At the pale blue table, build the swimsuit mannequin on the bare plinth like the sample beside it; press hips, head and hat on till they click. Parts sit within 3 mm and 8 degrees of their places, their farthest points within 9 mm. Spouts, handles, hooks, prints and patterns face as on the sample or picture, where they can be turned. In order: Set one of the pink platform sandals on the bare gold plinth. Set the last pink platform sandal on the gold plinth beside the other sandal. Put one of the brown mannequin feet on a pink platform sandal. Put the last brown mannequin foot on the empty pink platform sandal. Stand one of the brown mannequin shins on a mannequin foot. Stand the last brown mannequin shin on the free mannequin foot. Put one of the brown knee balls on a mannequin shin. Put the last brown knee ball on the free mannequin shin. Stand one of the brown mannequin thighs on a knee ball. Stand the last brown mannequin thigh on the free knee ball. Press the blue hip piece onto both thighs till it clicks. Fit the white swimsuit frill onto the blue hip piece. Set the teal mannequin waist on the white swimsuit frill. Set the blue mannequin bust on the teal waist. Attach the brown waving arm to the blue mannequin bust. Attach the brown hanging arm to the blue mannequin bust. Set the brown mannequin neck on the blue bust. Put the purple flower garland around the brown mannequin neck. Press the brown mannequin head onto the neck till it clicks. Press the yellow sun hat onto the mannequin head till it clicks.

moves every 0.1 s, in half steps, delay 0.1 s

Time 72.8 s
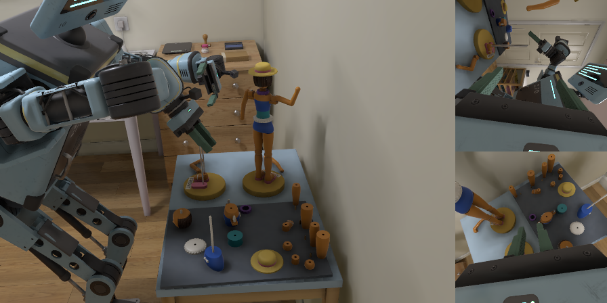C529 R486633490559579481469500405024e453565429 L476625583484507402478402497110e410626655

R582534442500516498500
R585534446500516498500
R585536452500516498500
R582544456498514498500e512528510
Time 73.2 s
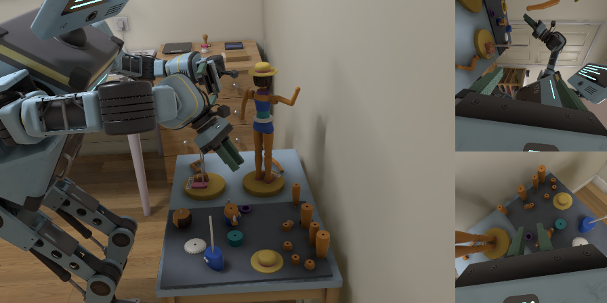C529 R505641477556578474458500409024e452571422 L476625583484507402479402497110e410626655

R577552463498512498500e515530516
R572558470500510498500e515540520
R563566476500508498500e516546522
R560566482500506498500e514548524
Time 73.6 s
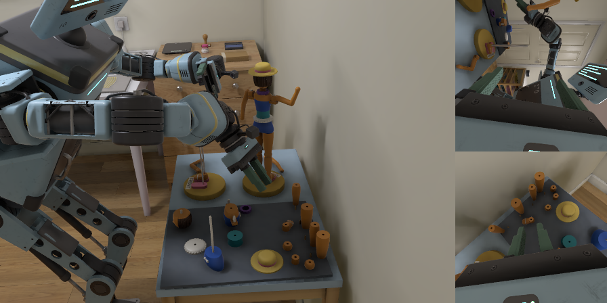C529 R521653469554578468450499413024e455579425 L476625583484507402479402497110e410626655

R553572488e515550530
R545574491500502498500e513548532
R536564496
R526552500
